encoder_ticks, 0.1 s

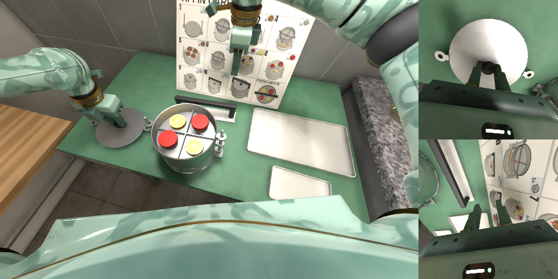R joints 103 24 -83 81 133 -122 24, 562 -121 145, -1 0 -100, 96 -27 -1, 34. L joints 104 60 -106 114 114 -93 71, 456 290 30, 0 0 -100, -19 -98 0, 27. Torso joints 269. Base. Camera 159 -5 434, 46 -4 -89, -8 -100 0
3217,2323,1103,2967,3560,663,2325,34,3234,2732,842,3344,3343,992,2851,27,269,0,0,2048

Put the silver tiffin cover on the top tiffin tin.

3216,2324,1104,2966,3560,663,2324,34,3299,2726,856,3347,3430,926,2873,16,270,0,0,2048
